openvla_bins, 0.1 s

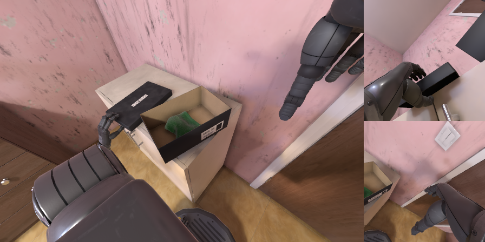R 180 -48 200, 11 64 76, 68 -60 42, 96, tips 15 -12 123, 21 106 124, 4 106 125, -13 107 122, -28 104 102. L -310 -2 660, 57 -71 41, 16 58 80, 59, tips 15 -10 124, 21 -84 125, 4 -85 125, -12 -84 121, -28 -86 109. Camera 483, -11 -64 -76

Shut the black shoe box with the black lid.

128 128 128 128 128 128 255 128 128 128 128 128 128 128 128 128 128 128 128 128 128 128 128 128 128 128 128 128 106 128 130 128 128 126 128 128 126 128 128 128 128 128 128 128
